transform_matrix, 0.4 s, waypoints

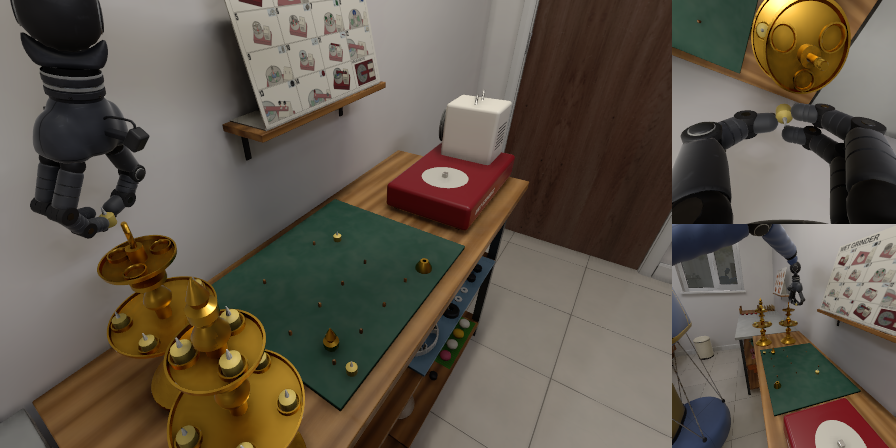R 951 15 1096, 17 14 -97, -29 95 9, 9, tips 0 -19 159, 15 17 160, -15 8 159. Base. Camera 421 186 1373, 47 -67 -57, -84 -55 -5
matrix: -0.942 -0.288 0.171 0.951 -0.265 0.953 0.145 0.015 -0.205 0.091 -0.975 1.096; gripper: 0.009; thumb: 0.000 -0.019 0.159; index: 0.015 0.017 0.160; middle: -0.015 0.008 0.159
base: 0.000 0.000 0.000

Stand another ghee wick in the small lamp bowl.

matrix: -0.940 -0.289 0.180 0.916 -0.265 0.953 0.148 0.035 -0.214 0.092 -0.972 1.092; gripper: 0.000; thumb: 0.000 -0.016 0.157; index: 0.015 0.012 0.158
base: 0.000 0.000 0.001
